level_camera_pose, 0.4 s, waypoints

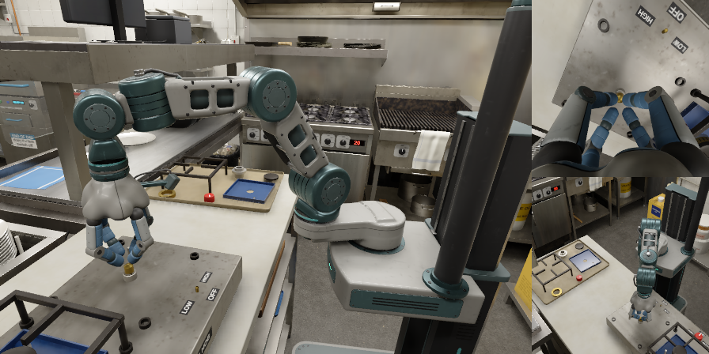R -254 366 490, 0 100 1, -44 1 -90, 18, tips 0 -19 156, 18 0 155, 0 18 155, -18 0 155. Base. Camera 1400, 1 39 92, 100 -2 0
R436591372500600501456501410018t500500500i500500500m500500500r500500500 B500500500

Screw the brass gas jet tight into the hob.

R436591372500600500539500408026t500496501i504500502m500505503r495500503
